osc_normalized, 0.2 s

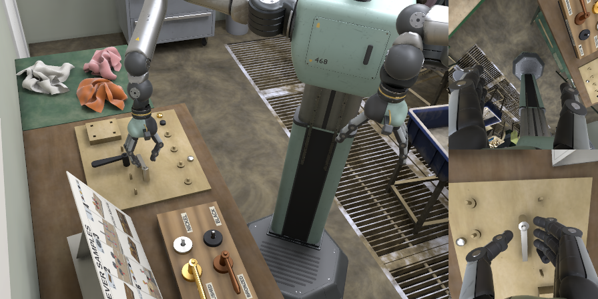R 326 -526 95, 25 13 -96, 64 -77 6, 35, tips 0 -27 145, 23 25 146, 0 25 147, -23 25 146. L 393 116 428, 0 0 -100, 0 -100 0, 126, tips 0 76 145, 23 -74 147, 0 -74 147, -23 -74 147. Base. Camera 1307 -10 1160, -71 -18 -68, -31 95 6

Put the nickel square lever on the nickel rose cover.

[-0.036, -0.053, -0.032, 0.014, -0.004, -0.029, 0.45, 0.000, 0.000, 0.000, 0.000, 0.000, 0.000, 0.000, 0.000, 0.000, 0.000, 0.000, 0.000, 0.002, 0.000, -0.001, 0.000, 0.000, 0.000, -1.00, 0.000, 0.000, 0.000, 0.000, 0.000, 0.000, 0.000, 0.000, 0.000, 0.000, 0.000, 0.000, 0.000, 0.000, 0.000]
